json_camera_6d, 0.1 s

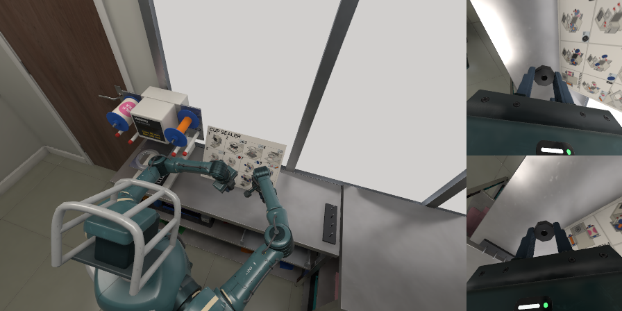R 157 211 1114, 18 64 75, -67 -47 57, 34. L -15 147 1101, 21 43 88, 63 -75 22, 34. Base. Camera 1077, 3 -64 -76
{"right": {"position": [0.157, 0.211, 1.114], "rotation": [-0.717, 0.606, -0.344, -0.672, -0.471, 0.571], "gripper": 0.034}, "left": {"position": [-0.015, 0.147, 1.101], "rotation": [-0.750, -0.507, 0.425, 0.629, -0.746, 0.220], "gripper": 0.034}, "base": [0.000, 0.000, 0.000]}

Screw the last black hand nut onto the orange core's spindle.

{"right": {"position": [0.173, 0.192, 1.087], "rotation": [-0.619, 0.714, -0.327, -0.718, -0.347, 0.603], "gripper": 0.000}, "left": {"position": [-0.024, 0.135, 1.070], "rotation": [-0.742, -0.512, 0.433, 0.595, -0.801, 0.073], "gripper": 0.000}, "base": [0.000, 0.000, 0.000]}
